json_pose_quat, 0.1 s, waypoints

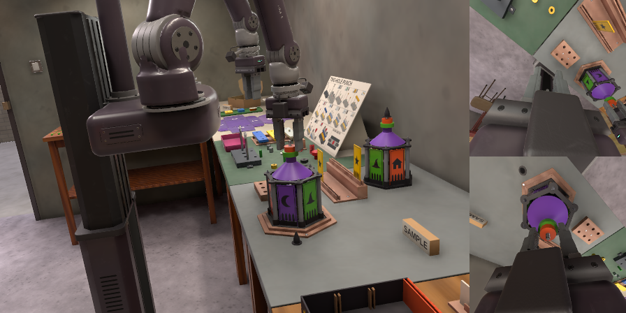R 320 3 207, 0 0 -100, -76 66 0, 40. L 291 331 298, 0 0 -100, 52 -85 0, 26. Base. Camera 84 -974 475, 9 96 -27, 99 -13 -11
{"right": {"position": [0.320, 0.003, 0.207], "rotation": [0.001, 0.415, -0.910, 0.001], "gripper": 0.040}, "left": {"position": [0.291, 0.331, 0.298], "rotation": [0.002, 0.963, 0.271, -0.001], "gripper": 0.026}, "base": [0.000, 0.000, 0.000]}

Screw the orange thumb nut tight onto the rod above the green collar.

{"right": {"position": [0.321, 0.003, 0.207], "rotation": [0.002, 0.549, -0.836, 0.001]}, "left": {"rotation": [-0.001, 0.961, 0.275, 0.000]}}
